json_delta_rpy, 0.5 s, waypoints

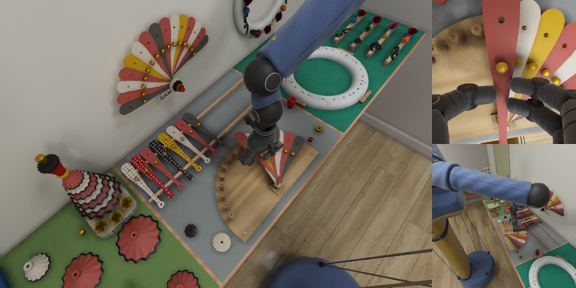R 576 -177 835, 0 -1 -100, -26 -97 1, 13, tips 0 -20 159, 15 16 160, -15 14 160. Base. Camera 377 166 1590, 40 -32 -86, -72 -69 -8

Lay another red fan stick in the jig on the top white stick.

{"arm": {"position": {"x": -0.5, "y": 0.2, "z": -12.8}, "rotation": {"roll": 0.1, "pitch": 0.3, "yaw": 0.0}, "grip": 0.00, "thumb": {"thumb_x": 0.0, "thumb_y": 2.6, "thumb_z": -1.3}, "index": {"index_x": 0.0, "index_y": -3.3, "index_z": -1.4}, "middle": {"middle_x": 0.0, "middle_y": -0.3, "middle_z": -0.2}}}
